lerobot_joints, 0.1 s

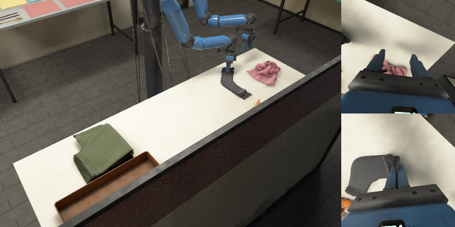R joints -36 16 73 -8 -92 23, 455 18 31, 4 -14 -99, -22 97 -15, 8. L joints 2 14 90 3 -100 -23, 541 218 112, 8 -4 -100, 37 93 -1, 69. Torso joints 767. Base. Camera 699 -1733 1246, -26 67 -69, 93 36 0
{"right_j1.pos": -35.8, "right_j2.pos": 16.0, "right_j3.pos": 73.3, "right_j4.pos": -7.8, "right_j5.pos": -92.4, "right_j6.pos": 23.1, "right_grip.pos": 8, "left_j1.pos": 1.5, "left_j2.pos": 14.5, "left_j3.pos": 90.3, "left_j4.pos": 2.6, "left_j5.pos": -100.3, "left_j6.pos": -22.5, "left_grip.pos": 73, "t1.pos": 766.9, "forward.pos": 0.0, "left.pos": 0.0, "turn_left.pos": 0.0}

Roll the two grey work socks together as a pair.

{"right_j1.pos": -36.0, "right_j2.pos": 16.0, "right_j3.pos": 76.4, "right_j4.pos": -9.7, "right_j5.pos": -96.4, "right_j6.pos": 22.2, "right_grip.pos": 0, "left_j1.pos": 1.5, "left_j2.pos": 14.5, "left_j3.pos": 90.3, "left_j4.pos": 2.6, "left_j5.pos": -100.3, "left_j6.pos": -22.5, "left_grip.pos": 73, "t1.pos": 766.9, "forward.pos": 0.0, "left.pos": -0.1, "turn_left.pos": 0.0}
